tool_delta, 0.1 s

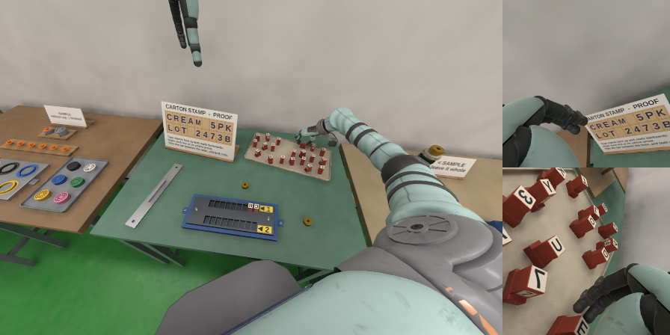R 263 534 593, 9 97 23, -94 0 35, 25, tips 13 21 104, 20 58 105, 5 59 105. L -102 99 346, 0 100 0, 39 0 -92, 81, tips 13 10 103, 20 -89 104, 5 -89 105. Base. Head -23 47. Camera 570, 2 77 63, 100 -3 0

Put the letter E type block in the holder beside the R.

R500500500500500500492t500504500i500495500m500495500 L500500500i500500500m500500500 B500500500
